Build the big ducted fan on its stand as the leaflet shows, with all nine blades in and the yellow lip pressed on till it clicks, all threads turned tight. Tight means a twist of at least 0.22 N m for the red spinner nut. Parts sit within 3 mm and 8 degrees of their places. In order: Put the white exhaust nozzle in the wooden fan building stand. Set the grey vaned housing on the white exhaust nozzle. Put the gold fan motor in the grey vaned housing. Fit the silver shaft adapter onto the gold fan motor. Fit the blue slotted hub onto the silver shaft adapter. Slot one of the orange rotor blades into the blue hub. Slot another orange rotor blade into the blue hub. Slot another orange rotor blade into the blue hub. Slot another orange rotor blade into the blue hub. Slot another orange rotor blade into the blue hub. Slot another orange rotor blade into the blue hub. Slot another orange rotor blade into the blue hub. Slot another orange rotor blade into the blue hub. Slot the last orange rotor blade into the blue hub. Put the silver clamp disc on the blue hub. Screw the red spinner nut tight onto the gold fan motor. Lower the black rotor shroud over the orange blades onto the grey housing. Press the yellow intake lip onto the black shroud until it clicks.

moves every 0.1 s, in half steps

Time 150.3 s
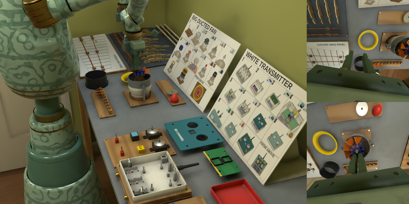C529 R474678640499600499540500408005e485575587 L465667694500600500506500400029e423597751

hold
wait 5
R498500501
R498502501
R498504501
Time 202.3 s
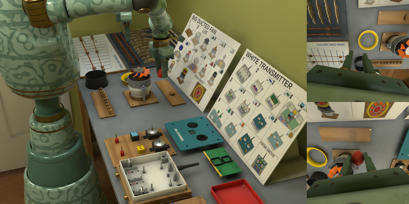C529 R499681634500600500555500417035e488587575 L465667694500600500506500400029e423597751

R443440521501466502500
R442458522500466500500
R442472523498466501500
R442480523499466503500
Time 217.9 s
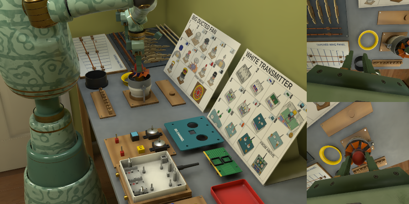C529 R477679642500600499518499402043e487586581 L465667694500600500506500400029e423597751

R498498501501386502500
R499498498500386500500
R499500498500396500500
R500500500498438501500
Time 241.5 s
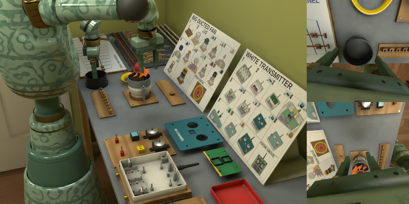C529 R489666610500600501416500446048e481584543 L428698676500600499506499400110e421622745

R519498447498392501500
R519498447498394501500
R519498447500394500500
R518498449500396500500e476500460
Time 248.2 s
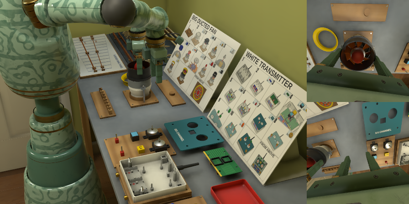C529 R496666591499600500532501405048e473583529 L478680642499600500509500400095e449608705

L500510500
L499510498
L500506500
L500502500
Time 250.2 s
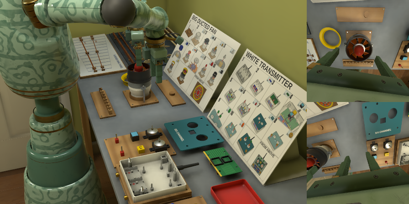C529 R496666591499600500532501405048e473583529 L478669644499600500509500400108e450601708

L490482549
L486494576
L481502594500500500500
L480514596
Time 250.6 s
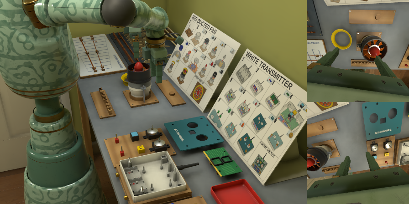C529 R496666591499600500532501405048e473583529 L475668660500600500509500400108e445599722

L482530587
L486552571
L489570554
L491588542e471564523
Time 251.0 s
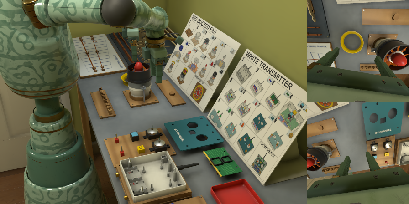C529 R496666591499600500532501405048e473583529 L471681674499600500509500400108e437605734

L493598532
L493600526
L494590521
L496568515
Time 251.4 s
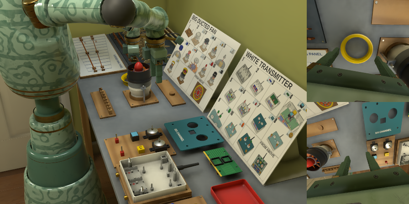C529 R496666591499600500532501405048e473583529 L470701679498600500509500400108e432619735

L497542508499500498500
L499520503
hold
hold
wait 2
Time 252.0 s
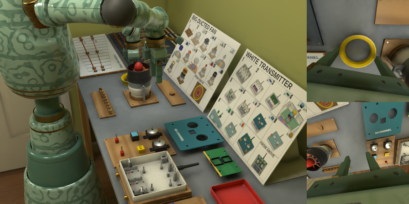C529 R496666591499600500532501405048e473583529 L470705680499600500509500400108e431622734

L500500500500500500460
L500500500500500500460
L498498501500500500466
L498498501
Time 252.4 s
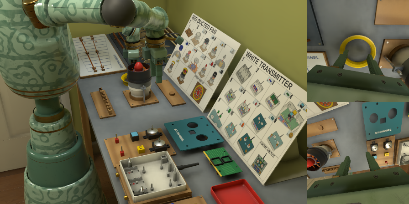C529 R496666591499600500532501405048e473583529 L470705680499600500509500400056e431622734

L498504501
L497520499500502500500
L496530497500504500500
L496530497
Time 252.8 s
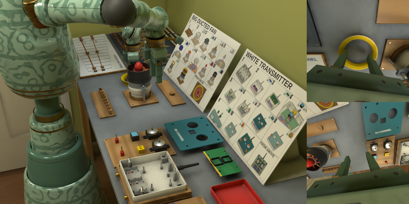C529 R496666591499600500532501405048e473583529 L469708680499600500507500400056e431625733

L499524498
hold
L500502500
hold
hold
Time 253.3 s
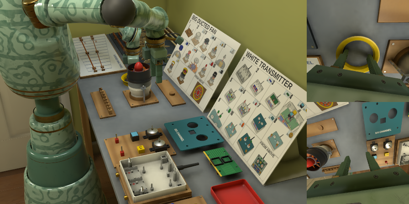C529 R496666591499600500532501405048e473583529 L469712680499600500507500400056e430627732

L500498500500500500516
hold
hold
hold
L499492498
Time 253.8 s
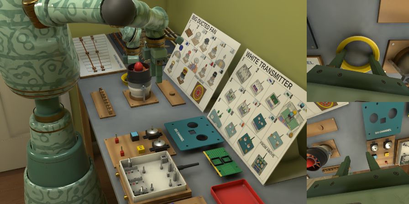C529 R496666591499600500532501405048e473583529 L470711680499600500507500400069e430627732

L499470498
L500444496
L501420488
L503406483
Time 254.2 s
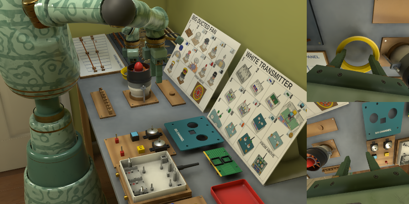C529 R496666591499600500532501405048e473583529 L470701679500600499507499400069e432621734

L505400478
L505398473
L506398466
L508404461
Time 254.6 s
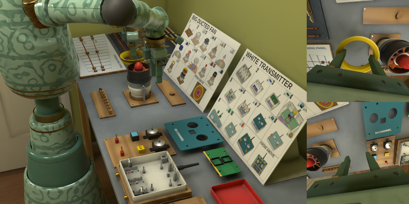C529 R496666591499600500532501405048e473583529 L471680673500600499507499400069e437608734

L509422449
L511446437
L516466419
L519482406
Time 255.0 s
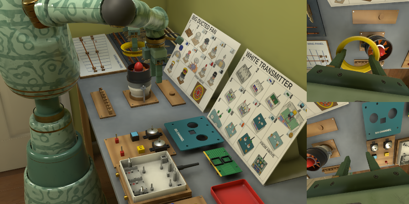C529 R496666592499600500532501405048e473583529 L474667660499600500507500400069e444599724

L517494407
L515504421
L510518448
L505530473
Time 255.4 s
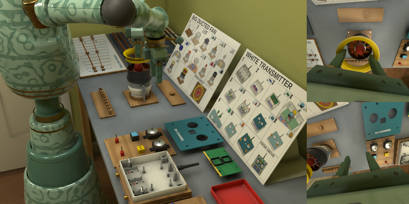C529 R496666591499600500532501405048e473583529 L478668643499600500507500400069e450599708

L502536490
L501532497
L500518500
hold
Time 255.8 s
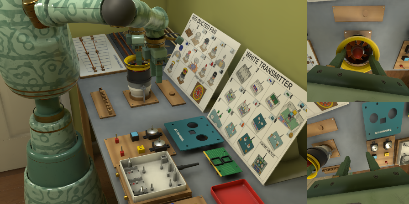C529 R496666591499600500532501405048e473583529 L478674642499600500507500400069e450604706

hold
hold
hold
L498500501500498500500
L497502499500490500500
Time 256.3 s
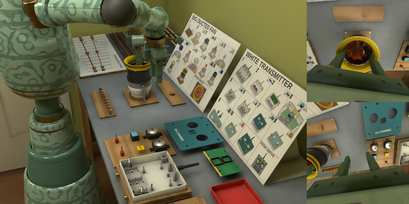C529 R496666591499600500532501405048e473583529 L478674642499600500508500400069e450604706

L499502498500484500500
L500502500500480500500
L498504501500482500500
L498506501500490500500
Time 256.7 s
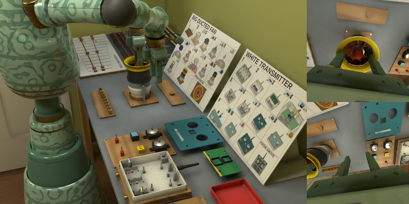C529 R496666591499600500532501405048e473583529 L478675642499600500520500402069e450603706

L498506501
L499506498
L500508500
L500508500
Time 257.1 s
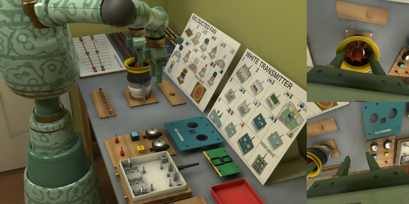C529 R496666591499600500532501405048e473583529 L478677642499600500522500402069e450604706

L500506500
hold
L498502501
hold
hold
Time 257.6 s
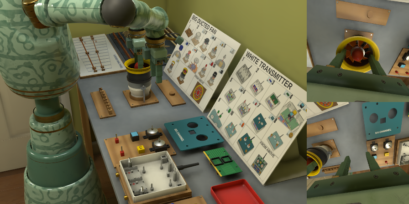C529 R496666591499600500532501405048e473583529 L478678642499600499522500402069e450605706

L498502501500500500511
L498506501
L498510501
L498514501
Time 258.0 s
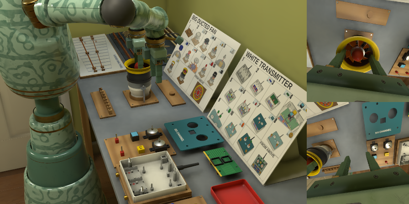C529 R496666591499600500532501405048e473583529 L478678642500600499521499402070e450605706

L498516501
L498518501
L498520501
L498522501
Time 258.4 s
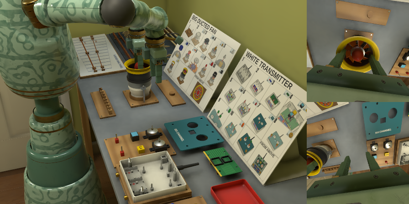C529 R496666591499600500532501405048e473583529 L478678642500600500521500402070e450605706

L500522500
L500524500
L502500499
L500500500
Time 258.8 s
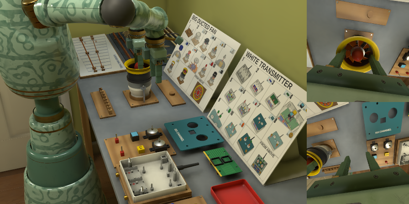C529 R496666591499600500532501405048e473583529 L478678642499600500521500402070e450605705

hold
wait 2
R500500500
hold
L498500501500500500490
